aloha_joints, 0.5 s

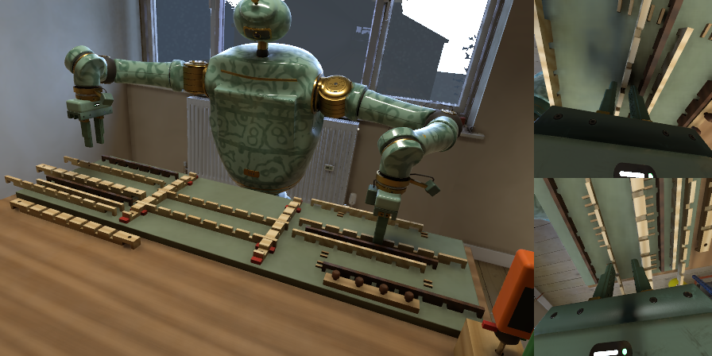R joints 105 71 -79 112 -129 123 -91, 480 -359 904, 0 0 -100, 100 0 0, 30. L joints 68 81 -55 109 119 -109 -29, 457 444 820, 0 0 -100, 100 0 0, 22. Torso joints 186. Base. Camera 1196 416 1231, -87 -30 -39, -36 93 8
[1.194, 1.414, -0.957, 1.906, 2.083, -1.906, -0.498, 0.20, 1.826, 1.236, -1.379, 1.961, -2.254, 2.145, -1.583, 0.27, 0.186, 0.000, 0.000, 0.000]

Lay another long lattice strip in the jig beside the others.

[1.178, 1.412, -0.961, 1.903, 2.059, -1.879, -0.503, 0.00, 1.826, 1.236, -1.379, 1.961, -2.254, 2.145, -1.583, 0.27, 0.186, 0.000, 0.000, 0.000]
